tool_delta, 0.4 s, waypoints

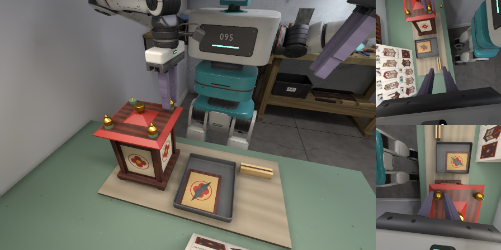R -55 282 471, 0 100 0, -39 0 -92, 33. L 297 142 384, -30 95 8, 26 0 97, 28. Base. Camera 552, 0 62 78, 100 -1 0

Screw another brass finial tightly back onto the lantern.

R500500500500501390500 L500500500 B500500500
